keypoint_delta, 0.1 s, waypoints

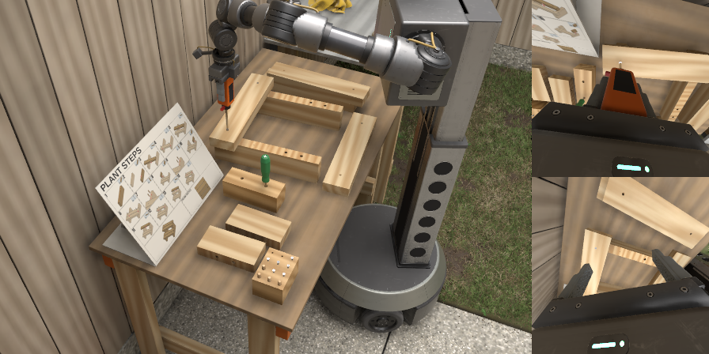R 60 1025 1781, 0 100 0, 98 0 21, 106. L -128 1060 1468, -1 100 0, 47 1 88, 42. Base. Camera 1338, 0 70 72, 100 0 0

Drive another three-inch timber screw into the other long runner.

R496502500496500499505499501 L499520500496499485508500515 B500500500
